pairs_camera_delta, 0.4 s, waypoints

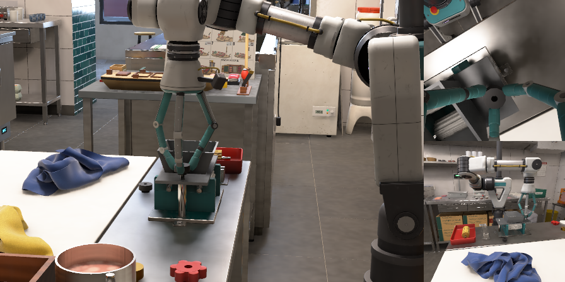R -56 47 1339, -2 97 22, -91 7 -40, 24, tips 0 -18 198, 16 9 198, -16 9 199. Base. Camera 1309, 2 -97 -23

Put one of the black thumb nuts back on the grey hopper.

position x=+0 y=+5 z=+1 grip=+4 thumb thumb_x=+0 thumb_y=-3 thumb_z=+0 index index_x=+2 index_y=+1 index_z=+0 middle middle_x=-3 middle_y=+1 middle_z=+0
